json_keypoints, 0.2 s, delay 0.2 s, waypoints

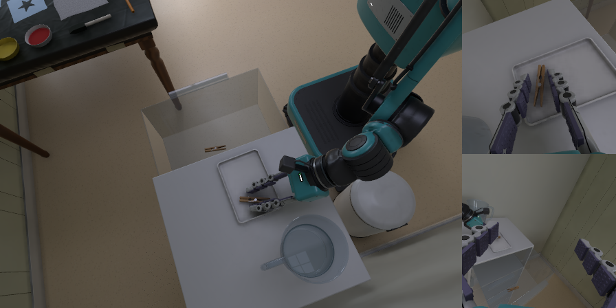R 517 -12 1220, 71 70 -7, 70 -70 15, 116. L 668 387 910, 75 -14 -65, -18 -98 1, 29. Camera 722 526 1568, -5 -37 -93, -94 34 -9
{"right": {"points": [431.2, -95.5, 1229.2, 469.1, 35.7, 1210.2, 564.2, -59.2, 1230.8]}, "left": {"points": [578.7, 404.2, 988.1, 663.7, 362.9, 910.2, 672.6, 411.4, 909.9]}}

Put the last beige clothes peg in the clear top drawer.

{"right": {"points": [430.9, -95.6, 1229.1, 468.9, 35.7, 1210.3, 564.0, -59.3, 1230.9]}, "left": {"points": [579.9, 404.1, 986.0, 667.5, 377.1, 907.8, 671.2, 397.1, 907.7]}}
